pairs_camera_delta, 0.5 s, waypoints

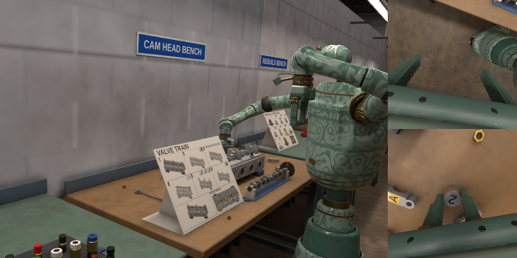R 175 181 2084, -6 99 16, -91 1 -42, 31. L 361 -29 1209, -6 98 16, 51 -11 85, 110. Base. Camera 534, 6 -99 -16

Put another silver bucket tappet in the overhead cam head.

R: position x=-13 y=-45 z=-39 rotation rx=-0.1 ry=+0.1 rz=-0.3 grip=-30 | L: position x=+0 y=+0 z=+0 | base forward=+0 left=-1 turn_left=+0.0
